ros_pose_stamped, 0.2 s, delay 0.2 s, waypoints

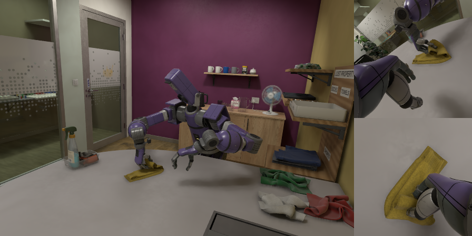R 522 9 44, -75 11 -66, 65 -10 -76, 12, tips 14 33 125, 21 60 126, 4 60 125, -13 58 121. L 517 253 114, 10 -15 -98, -54 83 -18, 47, tips 15 -16 125, 21 -78 126, 4 -78 126, -12 -79 121. Base. Camera 1330 910 617, -74 -64 -22, -66 75 4
right_pose: {position: {x: 0.5217, y: 0.0095, z: 0.0440}, orientation: {x: -0.691, y: -0.591, z: 0.271, w: 0.314}}
right_gripper: {position: 0.0119}
right_thumb: {thumb_x: 0.0145, thumb_y: 0.0331, thumb_z: 0.1250}
right_index: {index_x: 0.0214, index_y: 0.0596, index_z: 0.1258}
right_middle: {middle_x: 0.0039, middle_y: 0.0603, middle_z: 0.1255}
right_ring: {ring_x: -0.0129, ring_y: 0.0576, ring_z: 0.1214}
left_pose: {position: {x: 0.5175, y: 0.2527, z: 0.1138}, orientation: {x: -0.283, y: 0.955, z: -0.085, w: 0.026}}
left_gripper: {position: 0.0468}
left_thumb: {thumb_x: 0.0152, thumb_y: -0.0161, thumb_z: 0.1246}
left_index: {index_x: 0.0209, index_y: -0.0780, index_z: 0.1257}
left_middle: {middle_x: 0.0040, middle_y: -0.0777, middle_z: 0.1255}
left_ring: {ring_x: -0.0123, ring_y: -0.0787, ring_z: 0.1213}
base: {forward: 0.0000, left: 0.0000, turn_left: 0.000}

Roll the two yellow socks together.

right_pose: {position: {x: 0.5102, y: 0.0111, z: 0.0509}, orientation: {x: -0.684, y: -0.586, z: 0.282, w: 0.330}}
right_gripper: {position: 0.0104}
right_thumb: {thumb_x: 0.0151, thumb_y: 0.0344, thumb_z: 0.1248}
right_index: {index_x: 0.0215, index_y: 0.0588, index_z: 0.1257}
right_middle: {middle_x: 0.0039, middle_y: 0.0597, middle_z: 0.1249}
right_ring: {ring_x: -0.0129, ring_y: 0.0593, ring_z: 0.1215}
left_pose: {position: {x: 0.5178, y: 0.2527, z: 0.1138}, orientation: {x: -0.282, y: 0.955, z: -0.085, w: 0.026}}
left_gripper: {position: 0.0463}
left_thumb: {thumb_x: 0.0154, thumb_y: -0.0161, thumb_z: 0.1247}
left_index: {index_x: 0.0209, index_y: -0.0774, index_z: 0.1252}
left_middle: {middle_x: 0.0040, middle_y: -0.0776, middle_z: 0.1250}
left_ring: {ring_x: -0.0123, ring_y: -0.0798, ring_z: 0.1213}
base: {forward: 0.0006, left: -0.0003, turn_left: 0.000}
